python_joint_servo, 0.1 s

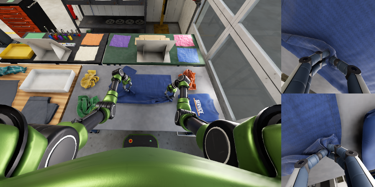R joints 15 20 64 36 -96 100, 521 -282 844, -29 1 -96, -31 -95 9, 0, tips 0 -9 144, 12 5 146, -12 4 146. L joints -4 27 57 31 -71 129, 606 130 857, -25 0 -97, 60 -78 -16, 0, tips 0 9 145, 12 -5 146, -12 -5 146. Torso joints 736. Base. Head 0 62. Camera 99 -1 1722, 47 0 -88, 0 -100 0
right.servo_j([0.263, 0.344, 1.125, 0.633, -1.672, 1.742])
right.gripper.move(0.000)
right.move_thumb(0.000, -0.009, 0.144)
right.move_index(0.012, 0.005, 0.146)
right.move_middle(-0.012, 0.004, 0.146)
left.servo_j([-0.067, 0.464, 1.000, 0.539, -1.247, 2.259])
left.gripper.move(0.000)
left.move_thumb(0.000, 0.009, 0.145)
left.move_index(0.012, -0.005, 0.146)
left.move_middle(-0.012, -0.005, 0.146)
torso.move(0.736)
base.move(0.000, 0.000, 0.000)
head.move(0.000, 1.083)

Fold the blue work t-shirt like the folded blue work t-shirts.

right.servo_j([0.258, 0.381, 1.049, 0.628, -1.651, 1.735])
right.move_thumb(0.000, 0.013, 0.131)
right.move_index(0.012, -0.012, 0.137)
right.move_middle(-0.012, -0.014, 0.137)
left.servo_j([-0.067, 0.526, 0.860, 0.554, -1.181, 2.218])
left.move_thumb(0.000, -0.016, 0.131)
left.move_index(0.012, 0.014, 0.137)
left.move_middle(-0.012, 0.015, 0.136)
head.move(0.002, 1.083)
